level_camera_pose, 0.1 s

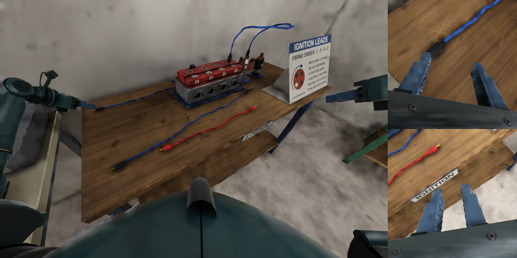R 410 207 317, -8 71 70, 99 0 12, 25. L -491 357 493, 28 72 64, 91 1 -41, 55. Base. Head 2 47. Camera 433, 0 73 69, 100 0 0
R602552329492571570599500512025 L377589373528572564591501459055 B500500500 E500500

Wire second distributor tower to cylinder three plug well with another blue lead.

L369593375528572564592501460055
